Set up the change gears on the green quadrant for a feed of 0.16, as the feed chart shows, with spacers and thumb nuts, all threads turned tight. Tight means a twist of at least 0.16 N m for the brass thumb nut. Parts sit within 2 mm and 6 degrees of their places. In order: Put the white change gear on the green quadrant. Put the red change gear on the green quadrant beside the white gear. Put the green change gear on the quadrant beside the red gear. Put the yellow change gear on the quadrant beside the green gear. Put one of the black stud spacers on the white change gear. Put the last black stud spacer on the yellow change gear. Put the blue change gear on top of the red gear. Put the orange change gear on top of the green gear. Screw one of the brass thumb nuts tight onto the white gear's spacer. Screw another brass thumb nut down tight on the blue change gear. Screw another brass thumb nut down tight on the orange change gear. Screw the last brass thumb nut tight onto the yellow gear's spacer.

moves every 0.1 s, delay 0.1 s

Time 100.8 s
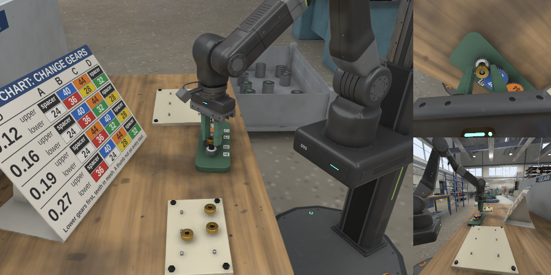C531 R504620445500600500417500556029e570499465

R501499501500442500500
R501499501500442500500
R501499500500442500500
R501500500500442500500
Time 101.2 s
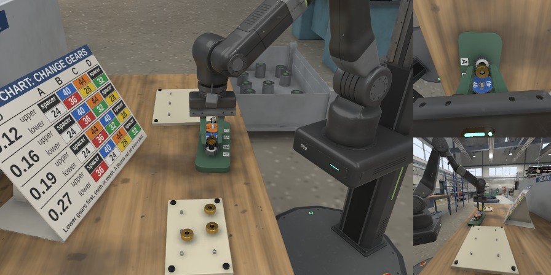C531 R504620446500600500404500472029e570499465

R501500500500442500500
R501499501500443500500
R501499501500443500500
R501499500500442500500
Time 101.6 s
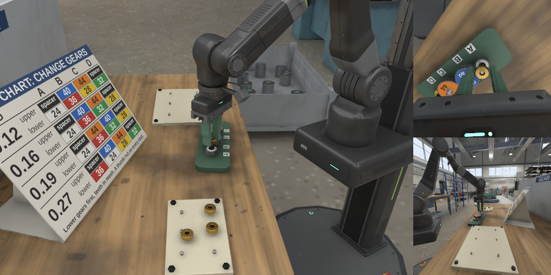C531 R504620445500600500460500408029e570499465

R501500500500442500500
R501500500500442500500
R501499501500442500500
R500499501500442500500
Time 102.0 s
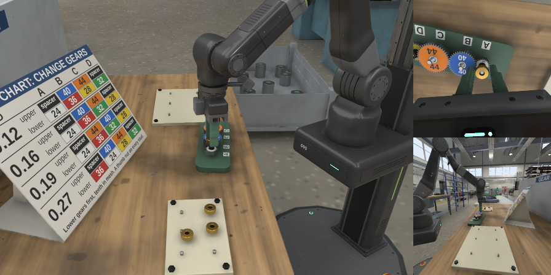C531 R504620445500600500546500411029e570499465

R500499501500442500500
R501499500500442500500
R501499500500442500500
R501500500500442500500
